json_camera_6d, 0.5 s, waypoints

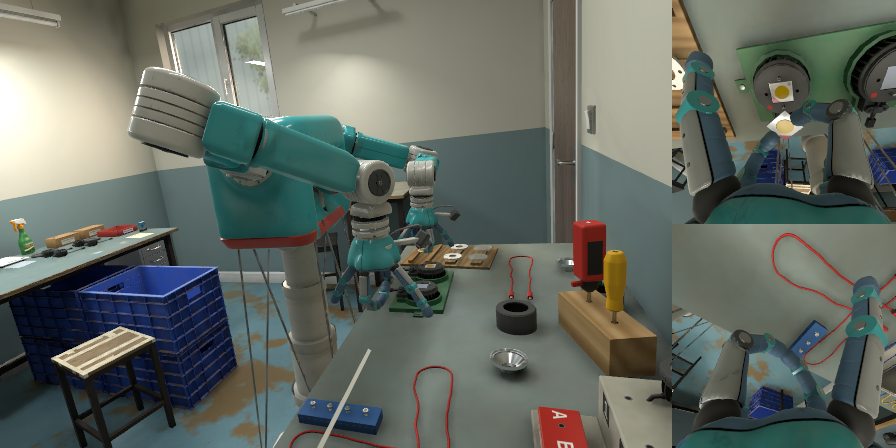R 72 141 697, 12 97 22, -53 25 -81, 0, tips 0 -6 111, 86 0 116, 0 5 110, -86 0 116. L 240 74 1143, 8 96 26, 27 23 -93, 23, tips 0 18 111, 87 0 115, 0 -18 112, -86 0 116. Base. Camera 453, -13 -97 -23
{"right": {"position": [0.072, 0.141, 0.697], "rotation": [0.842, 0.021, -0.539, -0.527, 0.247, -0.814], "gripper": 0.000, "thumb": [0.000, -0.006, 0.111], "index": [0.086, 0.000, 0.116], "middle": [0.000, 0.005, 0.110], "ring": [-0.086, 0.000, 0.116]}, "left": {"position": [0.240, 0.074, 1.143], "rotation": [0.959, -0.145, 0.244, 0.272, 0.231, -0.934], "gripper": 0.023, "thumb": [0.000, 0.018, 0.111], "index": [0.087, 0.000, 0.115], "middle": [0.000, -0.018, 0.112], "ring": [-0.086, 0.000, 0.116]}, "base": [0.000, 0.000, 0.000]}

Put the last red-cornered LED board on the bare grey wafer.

{"right": {"position": [0.072, 0.141, 0.696], "rotation": [0.842, 0.022, -0.539, -0.527, 0.247, -0.813], "gripper": 0.001, "thumb": [0.000, -0.004, 0.110], "index": [0.086, 0.000, 0.117], "middle": [0.000, 0.002, 0.109], "ring": [-0.086, 0.000, 0.116]}, "left": {"position": [0.205, 0.108, 1.034], "rotation": [0.955, 0.049, -0.293, -0.293, 0.320, -0.901], "gripper": 0.008, "thumb": [0.000, 0.016, 0.110], "index": [0.087, 0.000, 0.116], "middle": [0.000, -0.014, 0.109], "ring": [-0.086, 0.000, 0.116]}, "base": [0.000, 0.000, 0.000]}
